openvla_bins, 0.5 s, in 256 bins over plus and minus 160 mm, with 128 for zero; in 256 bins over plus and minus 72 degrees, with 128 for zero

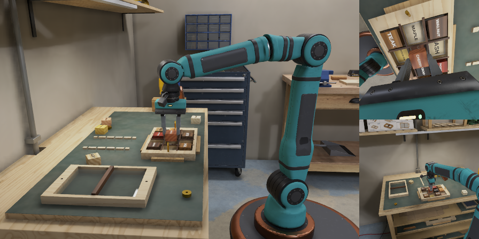R -32 44 1150, 1 96 29, -100 -1 8, 41. Base. Camera 466, -1 -96 -29

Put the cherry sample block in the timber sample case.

128 146 133 128 128 128 89 128 128 128
